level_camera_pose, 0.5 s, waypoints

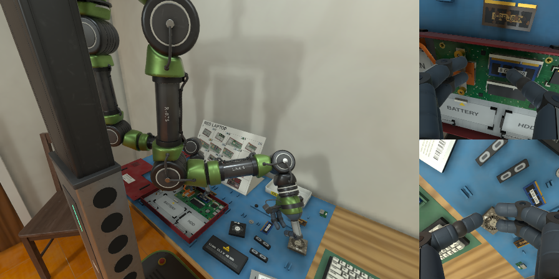R 242 547 467, 0 100 0, -31 0 95, 14, tips 0 -16 130, 12 15 131, -12 15 130. L -54 606 744, -14 98 13, 73 19 -66, 51, tips 0 32 144, 12 -37 147, -12 -36 147. Base. Camera 652, 0 41 91, 100 0 0
R561637367500600500469500595014t500500500i500500500m500500500 L487651436486598513573519434051t500500500i500500500m500500500 B500500500

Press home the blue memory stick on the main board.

L485647437484597515572522434062t500509502i500500499
